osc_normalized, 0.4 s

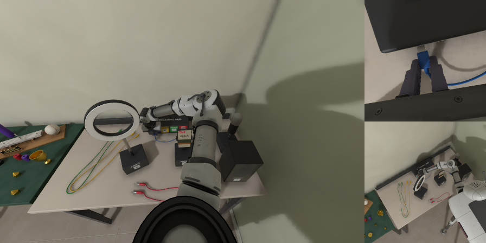R 781 214 43, 25 1 -97, 10 -99 2, 16. Base. Camera 252 4 682, 72 3 -70, 4 -100 0

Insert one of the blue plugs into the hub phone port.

[0.035, 0.005, 0.003, 0.000, 0.000, 0.000, 0.88, 0.000, 0.000, 0.000]
